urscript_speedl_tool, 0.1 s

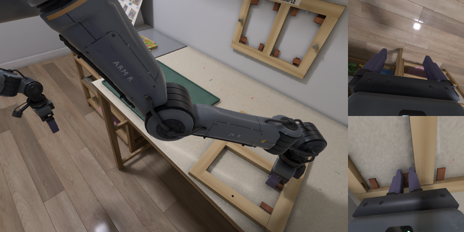R 355 580 320, 0 100 0, 62 0 78, 18. L -538 701 637, 0 100 0, -75 0 66, 94. Base. Camera 1395, 4 69 72, 100 -6 0

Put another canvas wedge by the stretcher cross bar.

speedl(in_tool([-0.006, 0.006, 0.006, 0.00, 0.00, 0.00]), a=5) # right
rq_move(199) # right
speedl(in_tool([0.000, 0.000, 0.000, 0.00, 0.00, 0.00]), a=5) # left
rq_move(0) # left
set_base([0.000, 0.000, 0.00])
